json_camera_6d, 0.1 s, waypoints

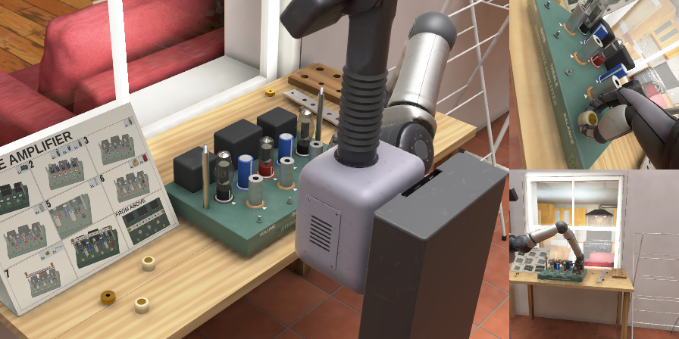R 215 -15 1885, -2 84 55, -97 -14 19, 20, tips 12 21 104, 20 53 105, 6 55 105, -9 36 47. Base. Camera 1080, 2 -84 -54
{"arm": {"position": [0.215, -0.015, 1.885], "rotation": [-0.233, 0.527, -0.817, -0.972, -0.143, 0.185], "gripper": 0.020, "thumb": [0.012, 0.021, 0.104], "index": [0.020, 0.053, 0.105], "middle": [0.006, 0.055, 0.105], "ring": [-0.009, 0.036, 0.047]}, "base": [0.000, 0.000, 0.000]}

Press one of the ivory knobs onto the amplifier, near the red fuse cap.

{"arm": {"position": [0.216, -0.008, 1.889], "rotation": [-0.237, 0.519, -0.821, -0.971, -0.143, 0.190], "gripper": 0.006, "thumb": [0.016, 0.052, 0.092], "index": [0.018, 0.041, 0.101], "middle": [0.005, 0.038, 0.098], "ring": [-0.009, 0.036, 0.047]}, "base": [0.000, 0.000, 0.000]}
